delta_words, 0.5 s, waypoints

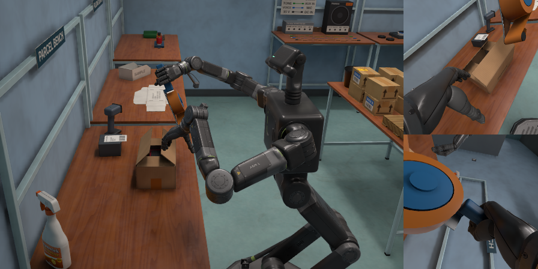R -202 598 1808, -90 44 -6, -6 -25 -97, 0, tips 18 58 109, 21 42 83, 4 33 79, -8 27 70, -20 35 90. L -68 773 1509, 12 97 19, 90 -2 -44, 96, tips 15 12 123, 21 -105 124, 4 -106 126, -12 -107 122, -28 -104 102. Base. Camera 1012, 1 42 91, 100 -3 0

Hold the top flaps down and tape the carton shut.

R left 47 down 3 away 133 tipnear 2 cw 1 tipleft 16 open 1t502525480i500495491m502499492r500502497l503495496 L left 98 down 25 away 113 tipnear 1 ccw 25 tipleft 1i500500500m500500500l500499499 B500500500
